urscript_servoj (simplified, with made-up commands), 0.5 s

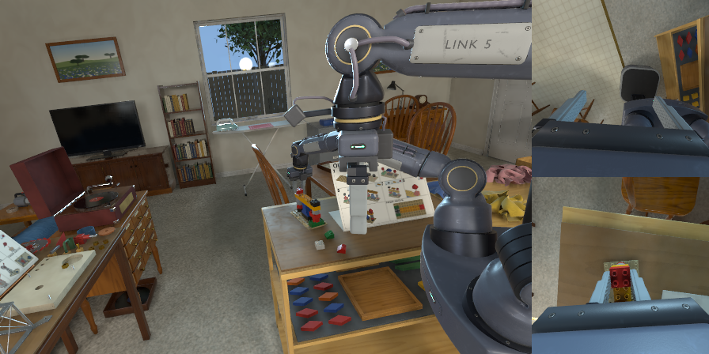R joints 16 65 -53 38 29 60 12, 613 -581 136, 15 -21 -97, -81 -59 0, 30. L joints -1 -3 9 88 -19 97 8, 353 272 463, 0 0 -100, 0 -100 0, 110. Torso joints 578. Base. Camera 358 686 661, 29 -90 -33, -96 -27 -11
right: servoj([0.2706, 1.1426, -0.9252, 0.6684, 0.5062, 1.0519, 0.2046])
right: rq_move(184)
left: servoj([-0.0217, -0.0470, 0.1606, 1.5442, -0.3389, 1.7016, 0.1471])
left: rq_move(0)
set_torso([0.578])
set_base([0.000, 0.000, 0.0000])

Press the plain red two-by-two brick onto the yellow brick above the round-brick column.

right: servoj([0.2612, 1.1395, -0.9254, 0.6837, 0.5039, 1.0420, 0.2053])
right: rq_move(255)
set_base([0.000, 0.000, -0.0001])
